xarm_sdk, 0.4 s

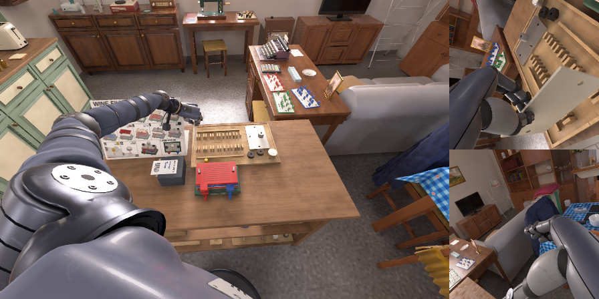R 407 -451 566, 61 63 -48, 78 -59 22, 96, tips 15 -12 123, 21 106 124, 4 106 125, -13 107 122, -28 104 102. L 574 541 178, 33 26 -91, -62 78 0, 0, tips 15 -40 124, 24 -54 125, 7 -54 125, -10 -41 57, -21 -40 52. Base. Head 35 51. Camera 113 44 783, 52 36 -77, 57 -82 0
right.set_servo_cartesian([407.3, -451.5, 565.6, 155.5, -58.2, 74.0])
right.set_gripper_position(850)
right.move_thumb(14.9, -12.0, 123.1)
right.move_index(21.1, 105.6, 124.2)
right.move_middle(3.9, 106.3, 125.3)
right.move_ring(-12.6, 106.7, 121.6)
right.move_little(-28.2, 104.3, 102.2)
left.set_servo_cartesian([573.9, 541.3, 177.7, 179.8, 24.8, -141.7])
left.set_gripper_position(0)
left.move_thumb(15.2, -40.1, 124.2)
left.move_index(24.1, -54.5, 125.3)
left.move_middle(7.3, -54.2, 125.3)
left.move_ring(-9.6, -40.9, 57.4)
left.move_little(-21.3, -40.4, 52.4)
base.move(0.0, 0.0, 0.0)
head.move(34.6, 50.8)

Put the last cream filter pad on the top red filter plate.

right.set_servo_cartesian([407.4, -451.9, 565.5, 155.6, -58.2, 74.0])
left.set_servo_cartesian([562.2, 521.6, 224.5, 170.4, 31.4, -155.0])
left.move_thumb(16.2, -54.8, 118.6)
left.move_index(22.1, -47.5, 122.3)
left.move_middle(6.2, -46.7, 121.8)
left.move_ring(-10.5, -41.6, 56.9)
left.move_little(-21.5, -41.9, 51.0)
